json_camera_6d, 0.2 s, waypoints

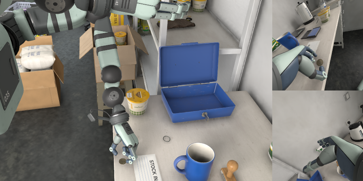R 53 -187 509, 59 -38 72, 79 48 -39, 81, tips 13 -10 103, 18 89 104, 3 90 105, -11 90 102. L -47 220 863, -24 93 27, -78 -35 52, 24, tips 13 -14 91, 13 -65 91, 5 -37 62, -8 -34 56. Camera 680, 1 -82 -57
{"right": {"position": [0.053, -0.187, 0.509], "rotation": [0.195, -0.793, -0.577, 0.786, 0.478, -0.391], "gripper": 0.081, "thumb": [0.013, -0.010, 0.103], "index": [0.018, 0.089, 0.104], "middle": [0.003, 0.090, 0.105], "ring": [-0.011, 0.090, 0.102]}, "left": {"position": [-0.047, 0.220, 0.863], "rotation": [-0.579, 0.090, -0.810, -0.780, -0.350, 0.518], "gripper": 0.024, "thumb": [0.013, -0.014, 0.091], "index": [0.013, -0.065, 0.091], "middle": [0.005, -0.037, 0.062], "ring": [-0.008, -0.034, 0.056]}}

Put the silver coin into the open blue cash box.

{"right": {"position": [0.053, -0.188, 0.509], "rotation": [0.194, -0.793, -0.577, 0.787, 0.477, -0.392], "gripper": 0.081, "thumb": [0.013, -0.010, 0.103], "index": [0.018, 0.089, 0.104], "middle": [0.003, 0.090, 0.105], "ring": [-0.011, 0.090, 0.102]}, "left": {"position": [-0.047, 0.224, 0.867], "rotation": [-0.579, 0.091, -0.810, -0.780, -0.350, 0.519], "gripper": 0.025, "thumb": [0.013, -0.014, 0.091], "index": [0.013, -0.065, 0.091], "middle": [0.005, -0.037, 0.062], "ring": [-0.009, -0.034, 0.056]}}
